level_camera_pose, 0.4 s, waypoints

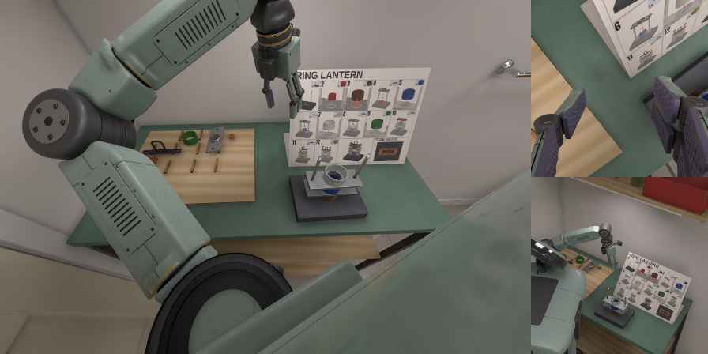R 45 250 438, 19 97 16, 83 -7 -55, 64. Base. Head -27 52. Camera 481, 0 79 62, 100 0 0
R511563360519597516583493445064 B500500500 E500500

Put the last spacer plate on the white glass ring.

R481575377514599509596488474064
